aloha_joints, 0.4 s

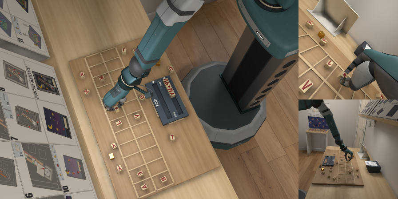R joints -5 64 91 -12 -1, 678 70 68, 0 -1 -100, 100 10 0, 5, tips 15 32 124, 16 60 125, 6 44 72. Torso joints 779. Base. Camera 753 526 1206, -17 -35 -92, -92 38 2
[-0.089, 1.110, 1.586, -0.203, -0.010, 0.05, 0.015, 0.032, 0.124, 0.016, 0.060, 0.125, 0.006, 0.044, 0.072, 0.779, 0.000, 0.000, 0.000]

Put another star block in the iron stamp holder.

[-0.209, 0.978, 1.853, -0.332, -0.012, 0.00, 0.015, 0.035, 0.123, 0.016, 0.058, 0.125, 0.006, 0.044, 0.070, 0.778, 0.000, 0.000, 0.000]
